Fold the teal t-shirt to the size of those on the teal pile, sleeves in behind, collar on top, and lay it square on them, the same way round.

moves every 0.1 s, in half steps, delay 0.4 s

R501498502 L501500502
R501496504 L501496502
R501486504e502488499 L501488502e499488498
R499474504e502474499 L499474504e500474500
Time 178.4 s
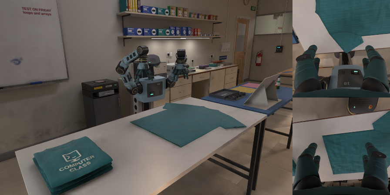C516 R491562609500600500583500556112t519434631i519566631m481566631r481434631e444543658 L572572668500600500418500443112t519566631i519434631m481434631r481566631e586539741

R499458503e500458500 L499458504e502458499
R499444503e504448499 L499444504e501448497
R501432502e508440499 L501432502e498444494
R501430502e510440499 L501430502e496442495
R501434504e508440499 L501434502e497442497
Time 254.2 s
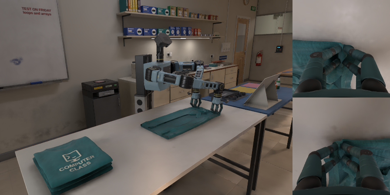C516 R636634610500600500424500435002t518488628i519506627m481507628r481491628e567563581 L604634650500600500576500565002t518511628i519493628m481492628r481508628e624551719

R481466487 L481466487
R481462485 L479462486
R480462483 L478460484501500502500
R477460482 L475460481
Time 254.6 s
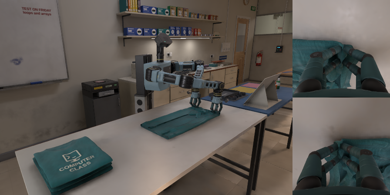C516 R634632608500600500424500435002t518488628i519506627m481507628r481491628e566562579 L602631649500600500576500565002t518511628i519493628m481492628r481508628e623550718

R475458481 L472458479
R472458477 L472458477
R471458476 L469456476
R469456474499500503500 L467456475498500501500
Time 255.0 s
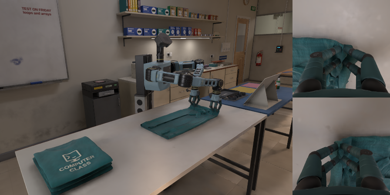C516 R632627607500600500424500435002t518488628i519506627m481507628r481491628e563559574 L600626647500600500576499565002t519511628i519493628m481492628r481508628e623548715

R466456473 L466454473
R464454474 L464454472499500503500
R464454472 L461454470499500503500
R461454470499500503500 L461452470
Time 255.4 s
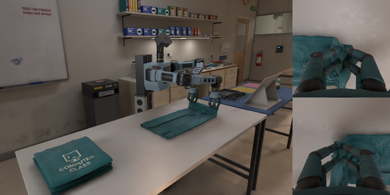C516 R628619603501600500424500435002t518488628i519506627m481507628r481491628e560555569 L595619643500600501576500565002t519511628i519493628m481492628r481508628e623545712

R461454468 L461452468
R459454469 L459452469499500503500
R459454469499500503500 L458452467
R458454467 L458454467
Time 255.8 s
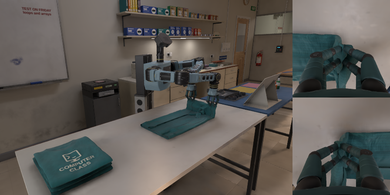C516 R622613598500600499424499435002t518488628i519506627m481507628r481491628e556552564 L590612639499600500576501565002t518511628i519493628m481492628r481508628e622542707

R460454467499500503500 L458454467499500503500
R460454467499500503500 L458454467
R461454468499500503500 L459454469497500503500
R459456469497500503500 L459454469
